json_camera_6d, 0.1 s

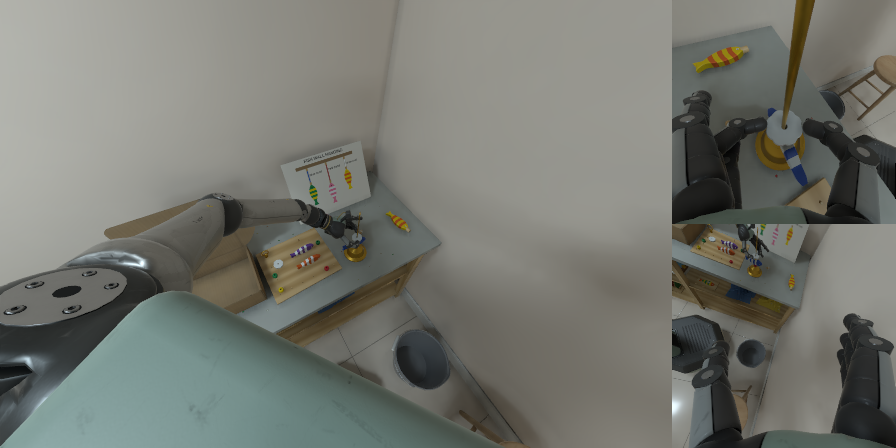R 569 150 311, -34 -13 93, 66 -74 14, 126, tips 0 -75 145, 23 74 147, 0 74 147, -23 74 147. L 90 53 930, 81 37 46, -1 79 -61, 38, tips 0 30 134, 23 -85 142, 0 -26 134, -23 -61 153. Base. Head 23 52. Camera 886, 0 -62 -79
{"right": {"position": [0.569, 0.150, 0.311], "rotation": [-0.670, -0.663, -0.334, 0.661, -0.738, 0.136], "gripper": 0.126, "thumb": [0.000, -0.075, 0.145], "index": [0.023, 0.074, 0.147], "middle": [0.000, 0.074, 0.147], "ring": [-0.023, 0.074, 0.147]}, "left": {"position": [0.090, 0.053, 0.930], "rotation": [0.592, -0.489, -0.641, -0.014, 0.789, -0.614], "gripper": 0.038, "thumb": [0.000, 0.030, 0.134], "index": [0.023, -0.085, 0.142], "middle": [0.000, -0.026, 0.134], "ring": [-0.023, -0.061, 0.153]}, "base": [0.000, 0.000, 0.000], "head": [0.399, 0.901]}

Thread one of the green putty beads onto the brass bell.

{"right": {"position": [0.568, 0.150, 0.310], "rotation": [-0.671, -0.662, -0.334, 0.661, -0.738, 0.135], "gripper": 0.126, "thumb": [0.000, -0.075, 0.145], "index": [0.023, 0.074, 0.147], "middle": [0.000, 0.074, 0.147], "ring": [-0.023, 0.074, 0.147]}, "left": {"position": [0.065, 0.043, 0.914], "rotation": [0.591, -0.489, -0.642, -0.015, 0.788, -0.615], "gripper": 0.033, "thumb": [0.000, 0.030, 0.134], "index": [0.023, -0.084, 0.142], "middle": [0.000, -0.021, 0.136], "ring": [-0.023, -0.047, 0.156]}, "base": [0.000, 0.000, 0.000], "head": [0.399, 0.900]}
